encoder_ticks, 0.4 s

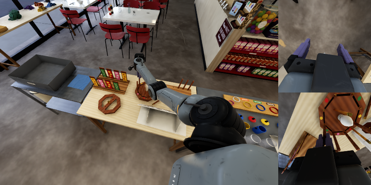R joints 39 31 32 43 26 -91 50, 470 -700 179, 0 0 -100, -87 49 0, 12. L joints -27 16 -20 135 -4 -95 29, 277 168 169, 18 0 -98, 0 -100 0, 94. Torso joints 578. Base. Head -66 55. Camera 190 -66 901, 24 -52 -82, -91 -41 0
2487,2397,2411,2534,2349,1014,2616,12,1745,2227,1820,3585,2003,963,2381,94,578,0,0,2048,1299,2673

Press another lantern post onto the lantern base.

2499,2396,2428,2484,2333,1062,2623,0,1745,2227,1820,3586,2003,963,2381,94,578,0,0,2048,1299,2673
